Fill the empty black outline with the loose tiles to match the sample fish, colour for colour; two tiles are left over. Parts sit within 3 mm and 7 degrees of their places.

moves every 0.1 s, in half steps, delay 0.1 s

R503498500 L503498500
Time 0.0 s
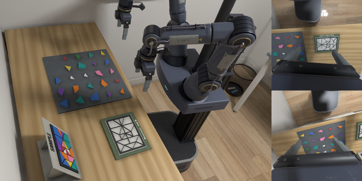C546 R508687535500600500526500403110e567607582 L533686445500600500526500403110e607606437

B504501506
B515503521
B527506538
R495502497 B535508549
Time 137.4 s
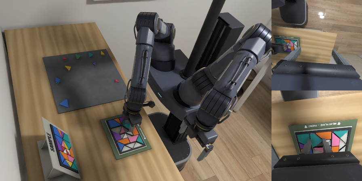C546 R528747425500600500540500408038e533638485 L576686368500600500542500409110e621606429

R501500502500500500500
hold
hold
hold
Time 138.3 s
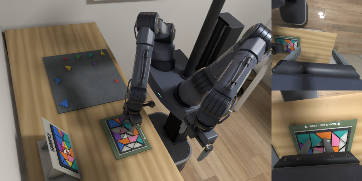C546 R528747425500600500540500408045e533638486 L576687368500600500542500409110e621606429

R490476536500510500489
R478482566500518500500
R469486596500524500500
R463490615500530500500
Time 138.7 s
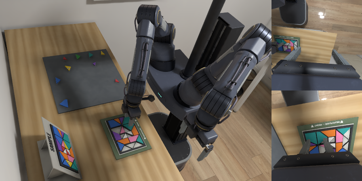C546 R526742433500600500533500405045e532631492 L576686368500600500542500409110e621606429

R461496622500534500500
R461498622500534500500
R459498626500534500500
R459498626501534502500
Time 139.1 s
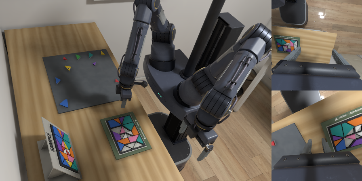C546 R517741459500600499509499400034e529621507 L576686368500600500542500409110e621606429

R459498629503534500500e484476574
R461500625502532499500
R459500629500534500500
R460498623500534500500
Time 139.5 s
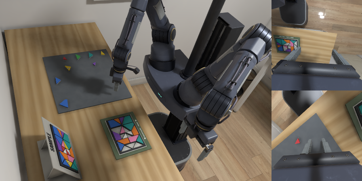C546 R508741487500600500483500401034e526615523 L576686368500600500542500409110e621606429

R461498622500534500500
R459500626503534500500
R459502626503534500500
R460504623500532500500
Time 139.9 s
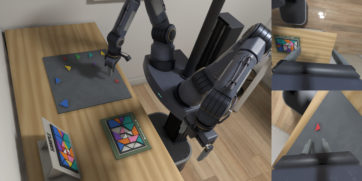C546 R500741514500600500458500409034e525612540 L576686368500600500542500409110e621606429

R459506626500532500500
R459510626501534502500
R460512621501534502500
R466512606500528500500
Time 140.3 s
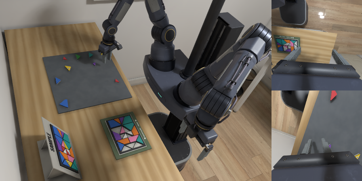C546 R491742542500600500436500423034e523613554 L576686368500600500542500409110e621606429

R470510592502524499500
R481508560503516500500
R492506529501508502500
R499502511
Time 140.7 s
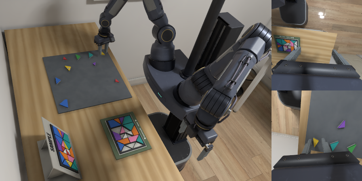C546 R484745561501600500423500436034e520617562 L576686368500600500542500409110e621606429

hold
hold
hold
hold
R501506502
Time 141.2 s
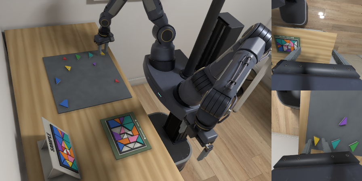C546 R484745562500600500423500437034e520617562 L576686368500600500542500409110e621606429

R501514502500502500500
R501516502
R500512500
R500508500
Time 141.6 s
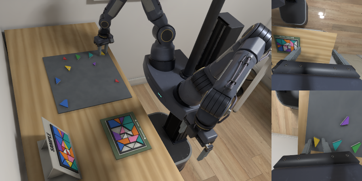C546 R484748562500600500422500437034e518618562 L576686368500600500542500409110e621606429

R501504502
hold
hold
R503498500500500500476
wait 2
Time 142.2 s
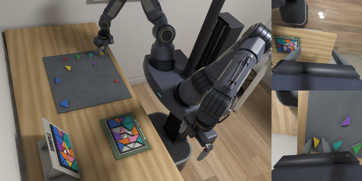C546 R484749562500600500422500437034e517619562 L576686368500600500542500409110e621606429

hold
hold
hold
hold
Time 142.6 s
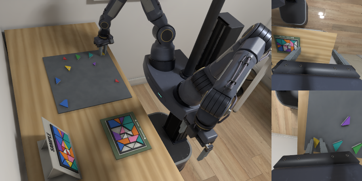C546 R484749562500600500422500437019e517619562 L576686368500600500542500409110e621606429

hold
R500486500
R502472499
R507468487
R511472469500498500500
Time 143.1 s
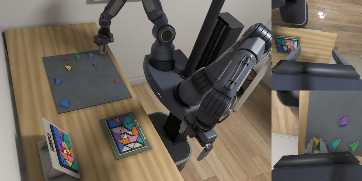C546 R484745562500600500422500437019e519617562 L576686368500600500542500409110e621606429

R519478440500496500500
R528484412500494500500
R534490394500492500500e511488456
R537494385500492500500
